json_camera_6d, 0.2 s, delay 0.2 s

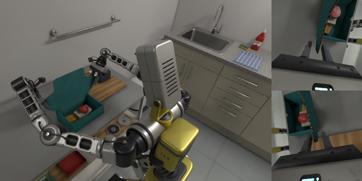R -288 -59 1220, -45 88 16, -77 -47 42, 34. L -491 82 1005, 13 52 84, 77 48 -42, 34. Base. Camera 1676, 13 -77 -63
{"right": {"position": [-0.288, -0.059, 1.220], "rotation": [-0.444, -0.067, -0.893, -0.775, -0.472, 0.421], "gripper": 0.034}, "left": {"position": [-0.491, 0.082, 1.005], "rotation": [0.621, -0.707, 0.338, 0.772, 0.478, -0.419], "gripper": 0.034}, "base": [0.000, 0.000, 0.000]}

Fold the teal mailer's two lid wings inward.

{"right": {"position": [-0.288, -0.059, 1.220], "rotation": [-0.444, -0.068, -0.893, -0.775, -0.472, 0.421], "gripper": 0.006}, "left": {"position": [-0.491, 0.082, 1.005], "rotation": [0.621, -0.707, 0.338, 0.772, 0.477, -0.420], "gripper": 0.001}, "base": [0.000, 0.000, 0.000]}
